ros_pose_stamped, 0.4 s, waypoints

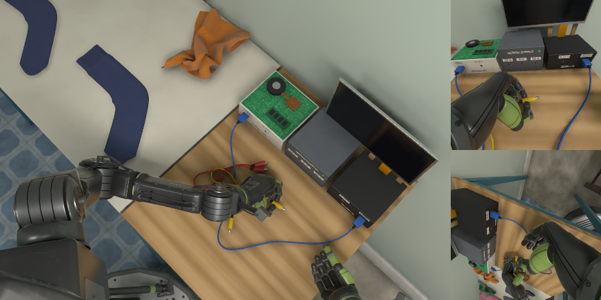R 573 103 102, -19 97 -15, 19 -11 -97, 26, tips 15 26 124, 21 67 125, 4 67 126, -12 68 122, -28 70 109. L 490 254 25, 41 -31 -86, -60 -80 0, 1, tips 18 -34 106, 19 -57 108, 7 -44 66, -10 -41 59, -22 -40 54. Base. Camera 301 -54 1294, 6 35 -93, 98 -17 0
right_pose: {position: {x: 0.5734, y: 0.1029, z: 0.1016}, orientation: {x: -0.746, y: -0.135, z: 0.007, w: 0.652}}
right_gripper: {position: 0.0260}
right_thumb: {thumb_x: 0.0148, thumb_y: 0.0263, thumb_z: 0.1243}
right_index: {index_x: 0.0209, index_y: 0.0674, index_z: 0.1255}
right_middle: {middle_x: 0.0041, middle_y: 0.0674, middle_z: 0.1257}
right_ring: {ring_x: -0.0124, ring_y: 0.0682, ring_z: 0.1217}
right_little: {little_x: -0.0276, little_y: 0.0699, little_z: 0.1092}
left_pose: {position: {x: 0.4896, y: 0.2545, z: 0.0248}, orientation: {x: 0.914, y: -0.306, z: 0.253, w: 0.083}}
left_gripper: {position: 0.0012}
left_thumb: {thumb_x: 0.0180, thumb_y: -0.0342, thumb_z: 0.1064}
left_index: {index_x: 0.0186, index_y: -0.0565, index_z: 0.1079}
left_middle: {middle_x: 0.0066, middle_y: -0.0443, middle_z: 0.0659}
left_ring: {ring_x: -0.0098, ring_y: -0.0414, ring_z: 0.0588}
left_little: {little_x: -0.0216, little_y: -0.0405, little_z: 0.0538}
base: {forward: 0.0000, left: 0.0000, turn_left: 0.000}

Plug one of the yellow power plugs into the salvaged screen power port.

right_pose: {position: {x: 0.5733, y: 0.1029, z: 0.1017}, orientation: {x: -0.746, y: -0.135, z: 0.007, w: 0.652}}
right_gripper: {position: 0.0261}
right_thumb: {thumb_x: 0.0147, thumb_y: 0.0263, thumb_z: 0.1246}
right_index: {index_x: 0.0209, index_y: 0.0675, index_z: 0.1255}
right_middle: {middle_x: 0.0041, middle_y: 0.0675, middle_z: 0.1257}
right_ring: {ring_x: -0.0125, ring_y: 0.0683, ring_z: 0.1218}
right_little: {little_x: -0.0275, little_y: 0.0703, little_z: 0.1091}
left_pose: {position: {x: 0.5016, y: 0.2481, z: 0.0571}, orientation: {x: 0.934, y: -0.229, z: 0.250, w: 0.115}}
left_gripper: {position: 0.0000}
left_thumb: {thumb_x: 0.0190, thumb_y: -0.0442, thumb_z: 0.1014}
left_index: {index_x: 0.0206, index_y: -0.0475, index_z: 0.1029}
left_middle: {middle_x: 0.0066, middle_y: -0.0443, middle_z: 0.0633}
left_ring: {ring_x: -0.0103, ring_y: -0.0425, ring_z: 0.0570}
left_little: {little_x: -0.0216, little_y: -0.0415, little_z: 0.0518}
base: {forward: -0.0001, left: 0.0000, turn_left: 0.000}
